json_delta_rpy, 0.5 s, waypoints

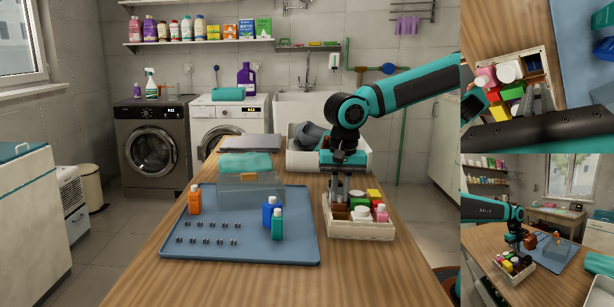R 528 235 904, 1 0 -100, 99 12 1, 15. Base. Camera 541 1150 1293, 28 -91 -29, -96 -29 -3

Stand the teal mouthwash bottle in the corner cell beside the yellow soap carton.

{"arm": {"position": {"x": -0.1, "y": 0.3, "z": 5.5}, "rotation": {"roll": 0.0, "pitch": 0.1, "yaw": 0.0}, "grip": 0.27}, "base": {"forward": 0.1, "left": 0.2, "turn_left": 0.0}}
